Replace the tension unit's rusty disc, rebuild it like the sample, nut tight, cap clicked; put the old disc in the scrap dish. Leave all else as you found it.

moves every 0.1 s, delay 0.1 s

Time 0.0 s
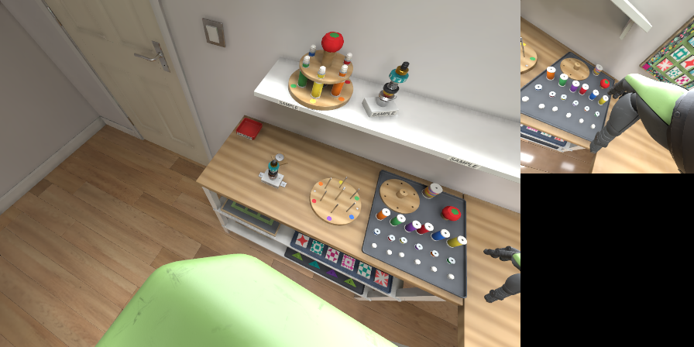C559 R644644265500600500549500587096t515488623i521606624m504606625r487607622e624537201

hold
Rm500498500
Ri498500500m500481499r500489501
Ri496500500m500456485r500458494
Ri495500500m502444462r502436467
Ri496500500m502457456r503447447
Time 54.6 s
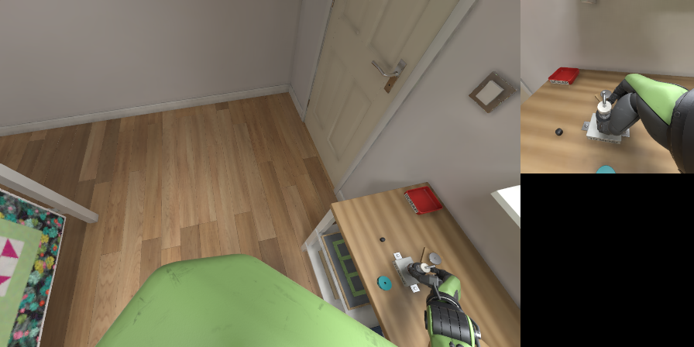C559 R625677271494584554599500510020t515522624i515570625m506544574r490540566e572618177

Rt501515497m500500497r500500497
R500498500m500500497r500500497
R500495500t501514497i502486497m500500497
R500491500500501500500m500500497r500500497
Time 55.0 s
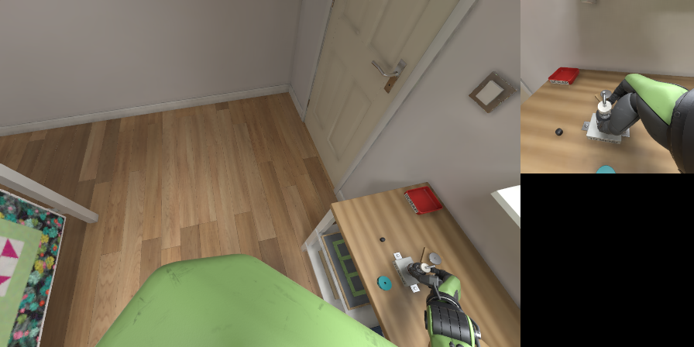C559 R625676271495584554599500510019t515523624i515570625m506544570r490540562e572618177

R500487500
R499480500500502500500m500500497r500501497
R499474500500503500500
R499471500500504500500m500500497r500501498
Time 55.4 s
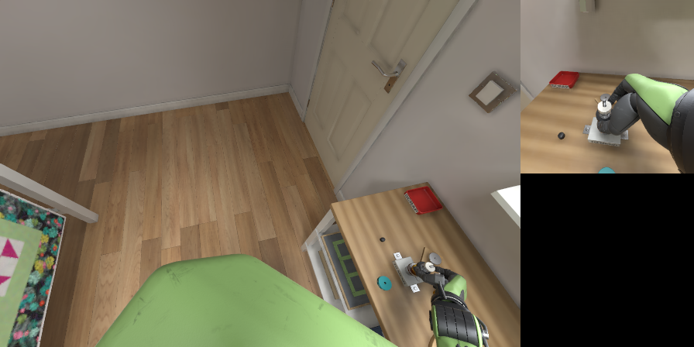C559 R625671271496584554600500508019t515523624i515570625m506544567r490541559e574616175

R499472500500504500500
R500473500500505500500
R498475500500504500500m500501499r500501499
R488484501500499500500
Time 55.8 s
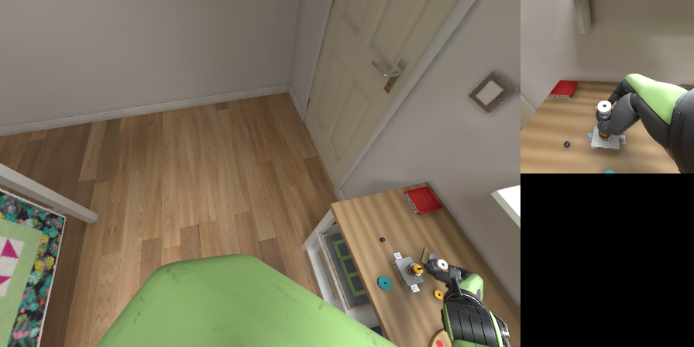C559 R625658271499584554600500502019t515523624i515570625m506544564r490541557e580611173

R478494501500494500500
R469505497500488500500
R463516492500484500500
R465525485501483500500
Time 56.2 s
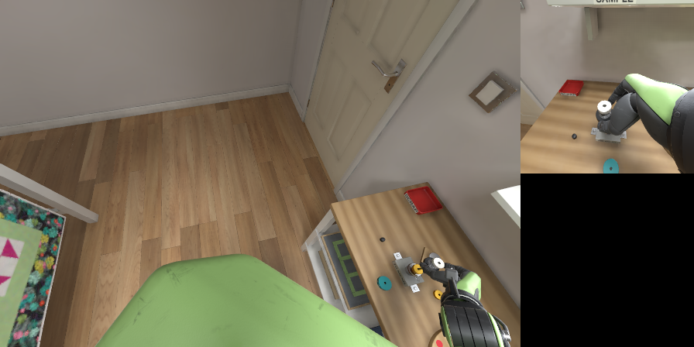C559 R616655270495584554600500510019t515523624i515570625m506545563r490542556e578609169

R471530479501484500500
R482528482500490500500
R492522489500496500500
R498512495
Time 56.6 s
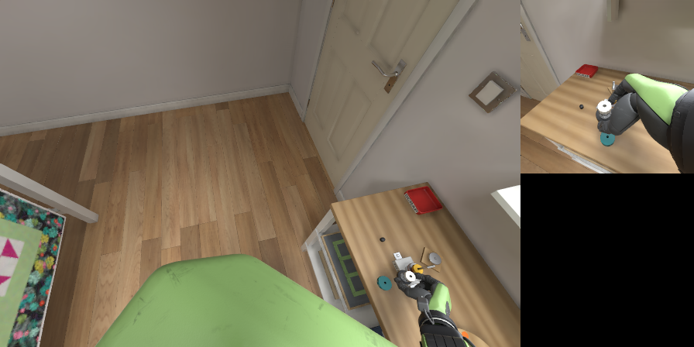C559 R604666263483584552595500531019t515523624i515570625m506545563r490542556e571607162

hold
hold
hold
R500509499
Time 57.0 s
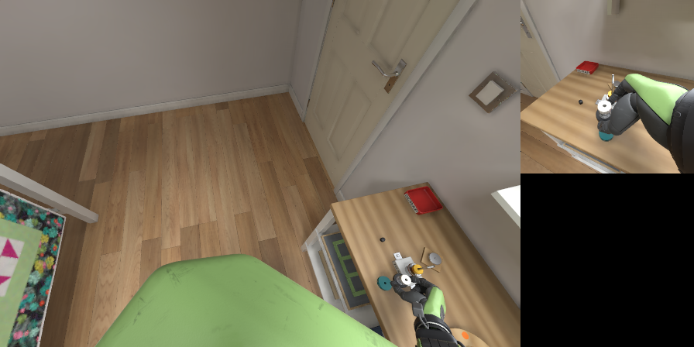C559 R604670262483584552595500532019t515523624i515570625m506545563r490542556e569607161

R500520500500501500500
R499532501500502500500
R499539500500502500500
R500535500
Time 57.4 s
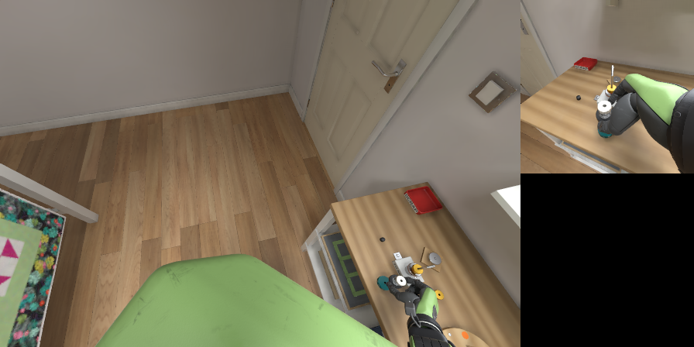C559 R604678262483584552595500531019t515523624i515570625m506545563r490542556e563612164

R501526500500501500500
R501515500
R500507500
hold
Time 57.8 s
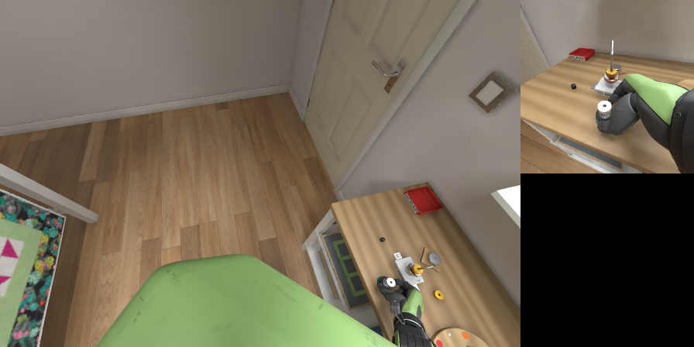C559 R604690262484584552596500529019t515523624i515570625m506545563r490542556e557618170

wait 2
Rt500507499i501493499
Rt500501500i500499500
Rt500498500i500501500
Rt500497500i500503500
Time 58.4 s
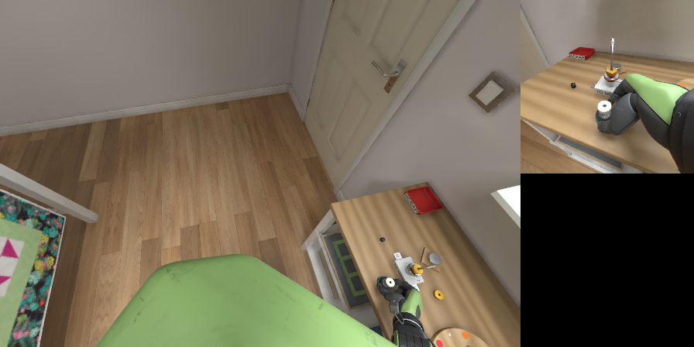C559 R604691262484584552596500529020t515522624i515570626m506545563r490542556e557618170

Rt500496500i500504500
Rt500496500i500505500m500499503r500499502
Rt500498500m500500506r500499505
Rm500498507r500499505
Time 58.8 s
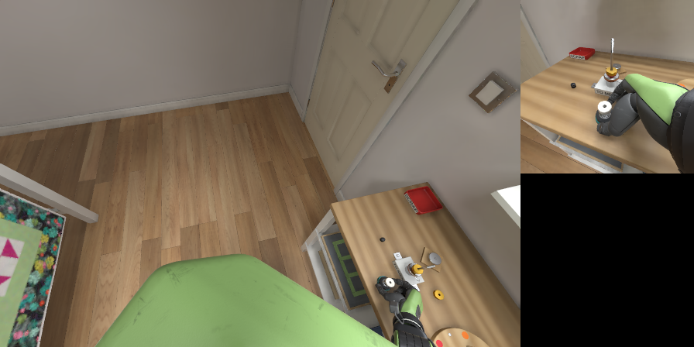C559 R604691262484584552596500529026t514518624i515575626m506544564r490542556e557618170

Rm500499507r500499506
Rm500500505r500499505
R500496498499500500500r500499504
R501488496498499500500m500501502r500500503
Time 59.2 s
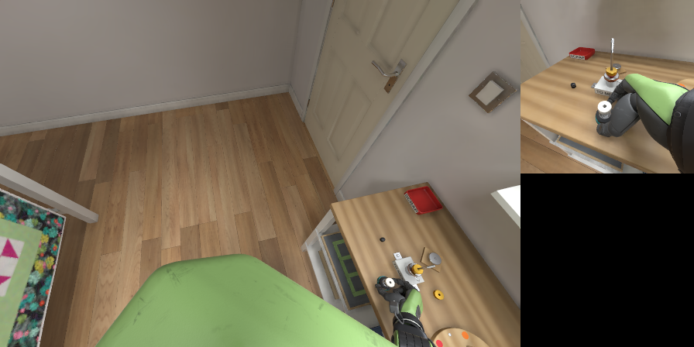C559 R604691261484584552596500529027t514518624i515577626m506543572r490540563e557618170

R506478490497498499500
R514468482495497498500
R521465486494500499500
R526468501495507499500
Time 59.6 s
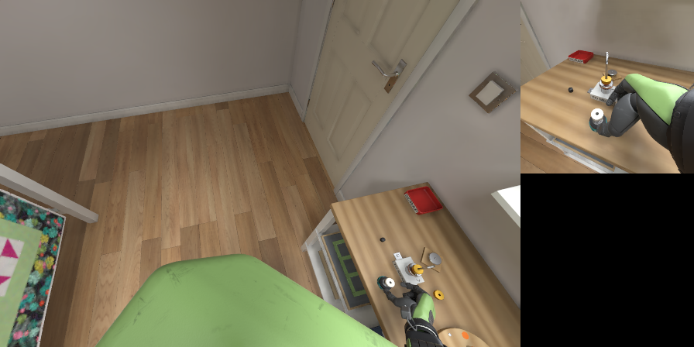C559 R607681257485587547595500531028t514518624i515577626m506544574r490540566e566610163

R527475515495512499500t501502500i501497500
R526483524495515498500t501507499i501492499m500500499r500500499
R523495528495513499500t500502500i500497500m500499500r500499500
R521509530496507499500t500507499i500493499m500500499r500500499
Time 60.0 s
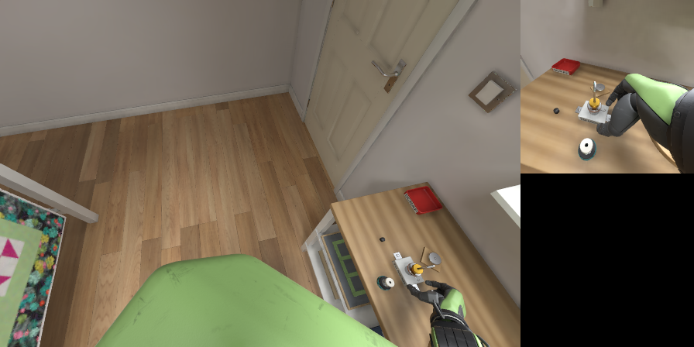C559 R618670261493590543599500516024t515520624i515574626m506544574r490540566e575610167

R516519524497501500500t500499500i500502500m500500501r500500501
R509521513497498500500i500501500
R504515504t500497501
R501506500
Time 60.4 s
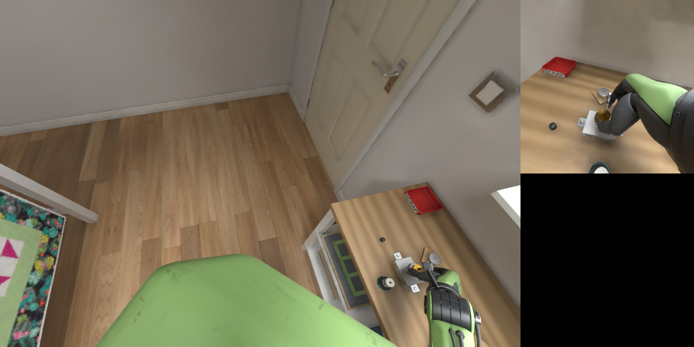C559 R625677271496593538599500511020t515522624i516572625m506544574r490540566e571621182

hold
hold
hold
hold
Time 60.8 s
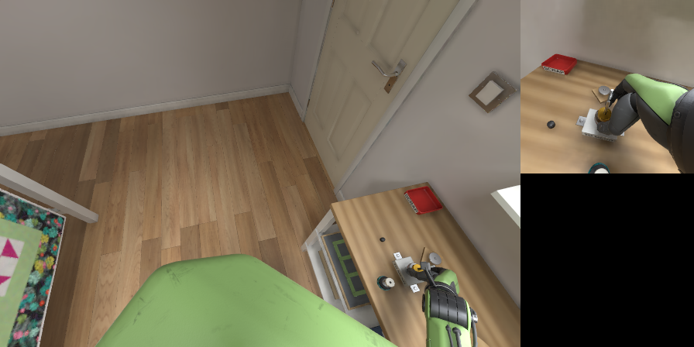C559 R625679271495593537599500512022t515521625i515573625m506544574r490540567e571621184

Rt500506500i499496500
hold
Rt500506500i500495500
Rt500505500i500495500
Rt500505500i500495500
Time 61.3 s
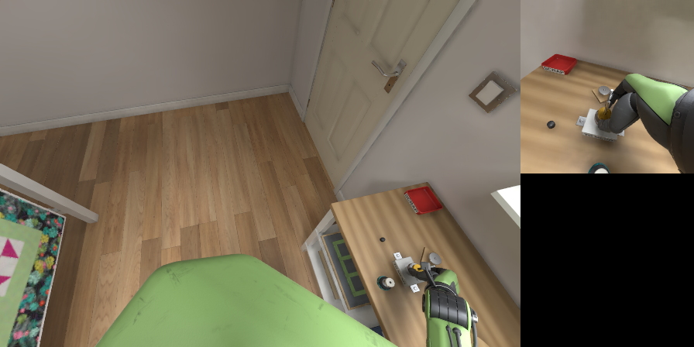C559 R625679271495593537599500512015t515526625i515569625m507544574r490540567e571621184

Rt500501500i500499500
Rt500505499i501495499m500500499r500500499
Rt501509497i502491497m500500497r500500497
Rt501512497i502488497
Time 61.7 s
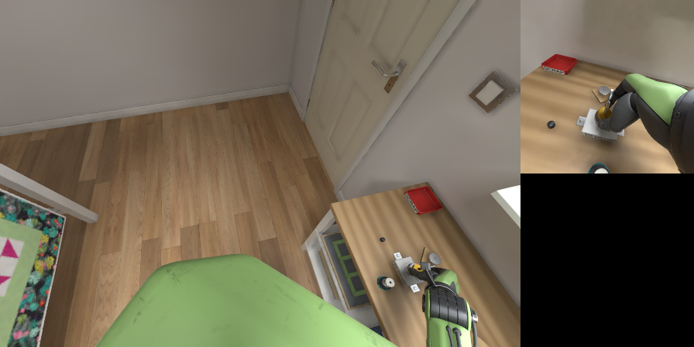C559 R625679271495593537599500512014t515527625i515567626m507544574r490540566e571621184

R500498500t501512497m500500497r500500497
R500495500t501513497i501489497m500500497r500500497
R500490500500501500500m500500497r500500497
R499484500500502500500m500500497r500500497
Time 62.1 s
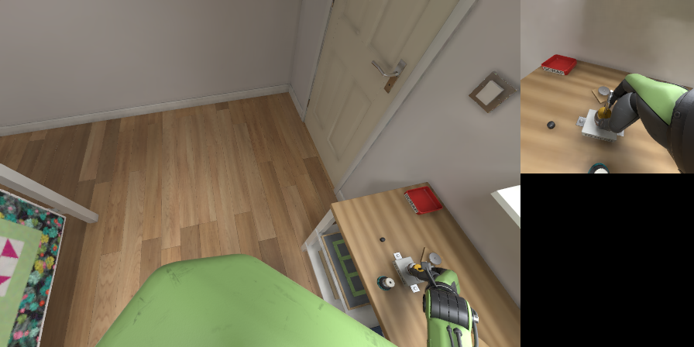C559 R625678271496593537599500512012t515528624i516566625m507544570r490540563e571621183

R499477500500504500500
R500471500500506500500m500500497r500501497
R500468500500507500500
R499468501500507500500
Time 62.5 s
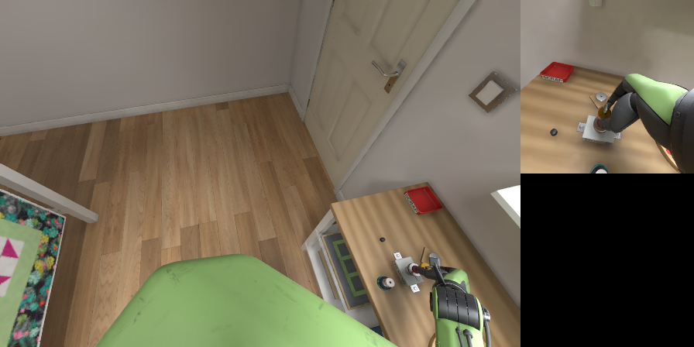C559 R625668271498593538600500506012t515528625i515566625m507544567r490541559e574619181

R499470501500507500500m500500497r500501498
R500474499500508500500
R507486491500509500500
R514499483499510500500m500501499r500501499
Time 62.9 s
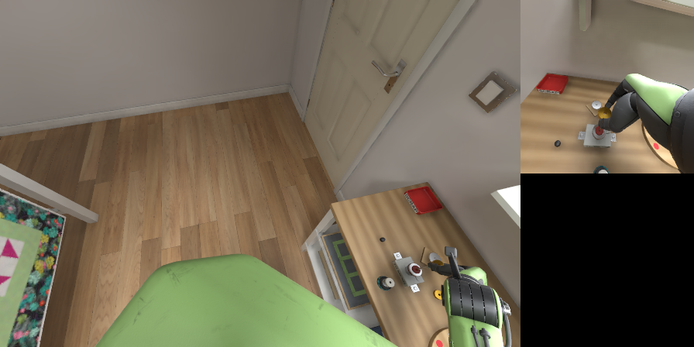C559 R625655270502593538600500494012t515528625i515566625m507544564r490542557e578617182

R521511476499511500500
R527518472500512500500
R529523473500511500500
R528525477500508500500
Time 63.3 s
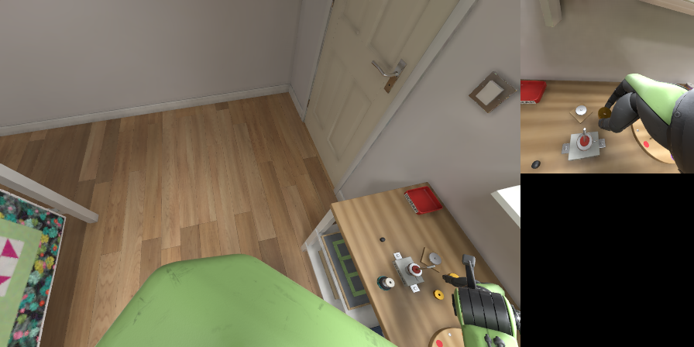C559 R634659261508593536597500478013t515528625i515566625m507545563r490543556e583612178

R521522485
R513516493500500500500
R506507498
hold
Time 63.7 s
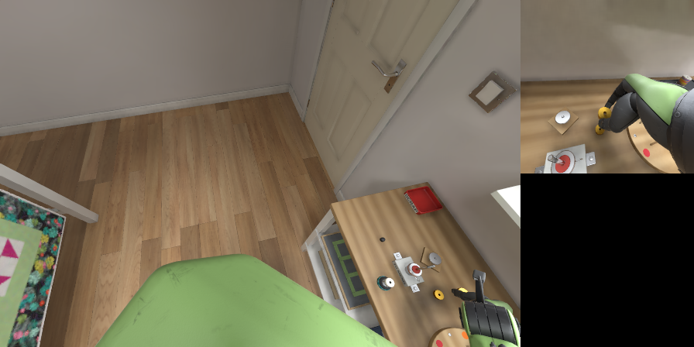C559 R644669254511593536596500471013t515528625i515566625m507545563r490543556e584610177

R500499500
hold
R500501500500499500500
R500509500500495500500
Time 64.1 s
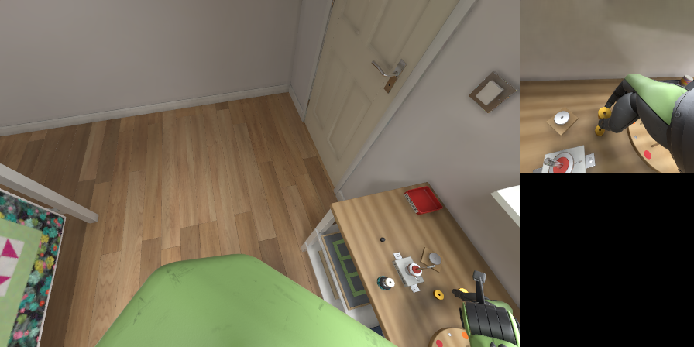C559 R644669254511593536596500471013t515528625i515566625m507545563r490543556e585610177

R500520499500491500500
R500532499500488500500
R500540500500487500500
R500535500500490500500
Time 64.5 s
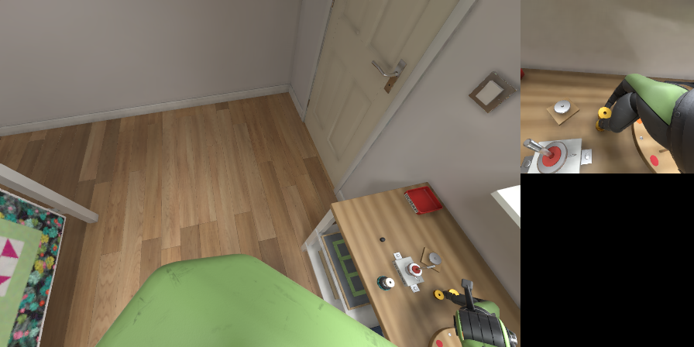C559 R644680254505593537599500486013t515528625i515566625m507545563r490543556e582612178

R500525500500493500500
R500514500
R500506500500499500500
R500502500
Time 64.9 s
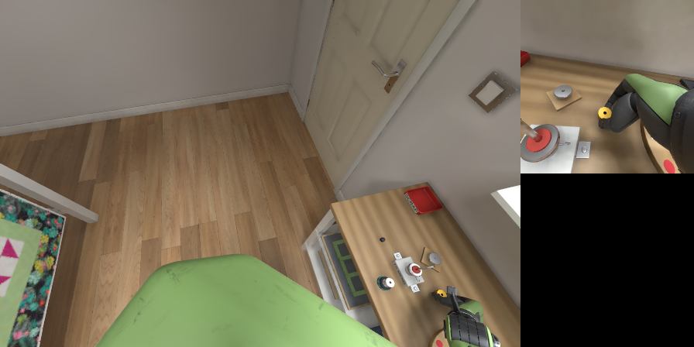C559 R644690254502593537600500495013t515528625i515566625m507545563r490543556e578617181

hold
R500500500
hold
Rt502509498i501492498
Rt500503499i500497499
Rt500499500i500501500
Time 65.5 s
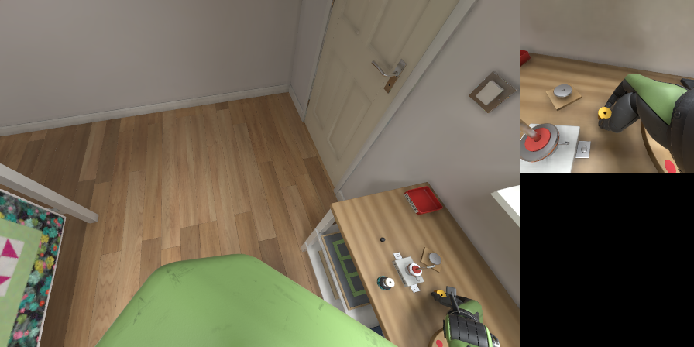C559 R644690254502593537600500495013t515528625i515566625m507545563r490543556e578617182

Rt499498500i500502500
Rt500497500i501503500
Rt500496500i500504500
Rt500496500m500500501
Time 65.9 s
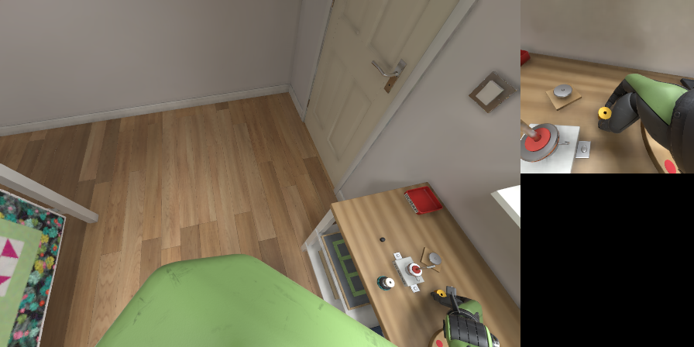C559 R644690254502593537600500495016t515526625i515569625m507545563r490543556e578617182

Rt500497500i500501500m500499505r500498505
R500498500t500496500i500503500m500500506r500497506
R498491500501501500500t500492500i500507500m500500506r500498508
R494483500t500493500m499500506r500499506
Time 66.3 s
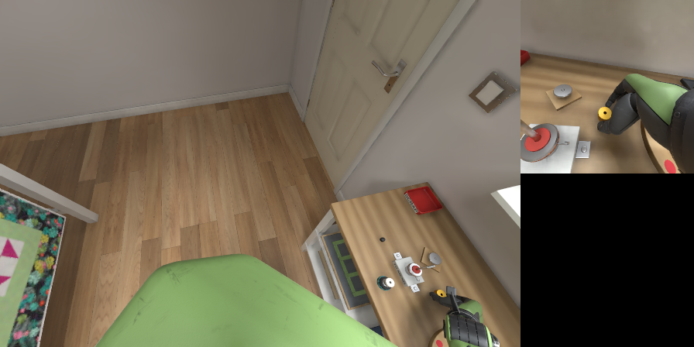C559 R644690254502593537600500495021t515522625i515572625m507544566r490542558e578617182

R482478502502497500500m499499505
R470475507503493500500
R464478517503491500500m500500502r500500501
R466485527503490500500
